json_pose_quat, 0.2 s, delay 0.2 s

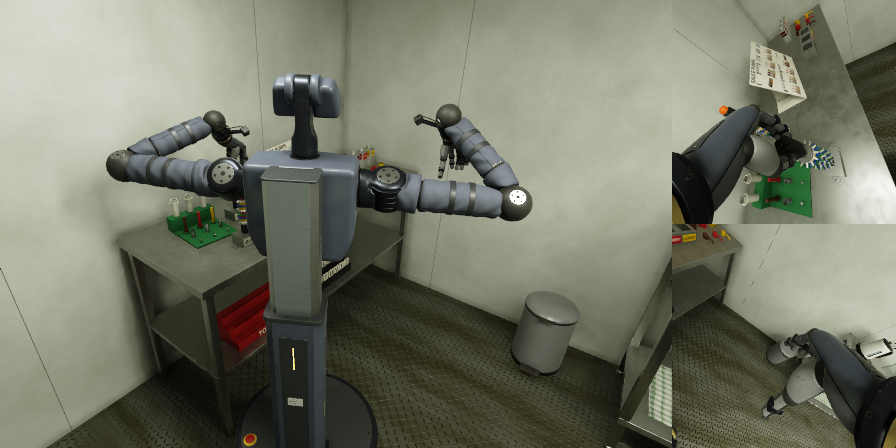R 331 -430 1179, 0 0 -100, 87 -50 0, 96, tips 15 -12 123, 21 106 124, 4 106 125, -13 107 122, -28 104 102. L 409 318 1115, 0 1 -100, -98 18 0, 20, tips 15 -28 124, 23 -64 126, 6 -64 125, -10 -41 56, -22 -41 51. Base. Camera -953 -188 1613, 88 9 -46, 11 -99 2
{"right": {"position": [0.331, -0.430, 1.179], "rotation": [0.000, -0.866, -0.500, 0.001], "gripper": 0.096, "thumb": [0.015, -0.012, 0.123], "index": [0.021, 0.106, 0.124], "middle": [0.004, 0.106, 0.125], "ring": [-0.013, 0.107, 0.122], "little": [-0.028, 0.104, 0.102]}, "left": {"position": [0.409, 0.318, 1.115], "rotation": [0.001, -0.641, 0.768, 0.003], "gripper": 0.020, "thumb": [0.015, -0.028, 0.124], "index": [0.023, -0.064, 0.126], "middle": [0.006, -0.064, 0.125], "ring": [-0.010, -0.041, 0.056], "little": [-0.022, -0.041, 0.051]}, "base": [0.000, 0.000, 0.000]}

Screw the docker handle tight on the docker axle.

{"left": {"position": [0.409, 0.318, 1.114], "rotation": [0.000, -0.279, 0.960, 0.002], "gripper": 0.005, "thumb": [0.017, -0.056, 0.114], "index": [0.021, -0.049, 0.121], "middle": [0.006, -0.052, 0.120], "ring": [-0.011, -0.043, 0.056], "little": [-0.021, -0.041, 0.051]}}
